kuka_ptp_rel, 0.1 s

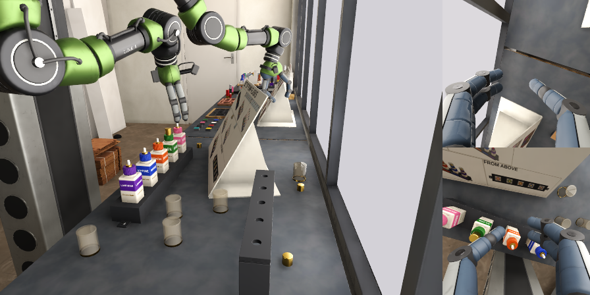R joints -69 -7 114 19 -80 129, 212 142 199, 20 -5 -98, 46 -88 13, 33, tips 0 -25 145, 12 25 147, -12 25 146. L joints 46 31 61 -10 -111 -39, 492 616 180, 34 -1 -94, -93 -17 -34, 40, tips 0 29 146, 12 -28 147, -12 -28 147. Torso joints 777. Base. Camera 484 -653 377, -18 93 -32, 98 18 -2

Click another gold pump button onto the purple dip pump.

R: PTP_REL {A1 4.79, A2 -0.14, A3 -0.10, A4 1.48, A5 -1.81, A6 -2.96}
R: GRIP(33.2)
L: GRIP(40.2)
